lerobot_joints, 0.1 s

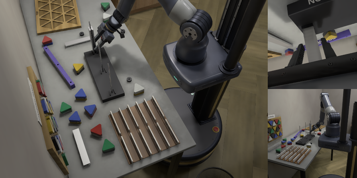R joints 55 61 97 102 37 -149, 450 -333 86, 72 -1 -70, 1 100 0, 46. Torso joints 587. Base. Camera 647 732 1167, -21 -53 -82, -92 38 -1
{"j1.pos": 55.2, "j2.pos": 61.1, "j3.pos": 96.7, "j4.pos": 101.8, "j5.pos": 36.6, "j6.pos": -148.9, "grip.pos": 42, "t1.pos": 587.4, "forward.pos": 0.0, "left.pos": 0.0, "turn_left.pos": 0.0}

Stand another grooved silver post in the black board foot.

{"j1.pos": 55.4, "j2.pos": 60.7, "j3.pos": 97.1, "j4.pos": 101.5, "j5.pos": 36.7, "j6.pos": -148.7, "grip.pos": 42, "t1.pos": 587.4, "forward.pos": -0.1, "left.pos": -0.1, "turn_left.pos": 0.0}
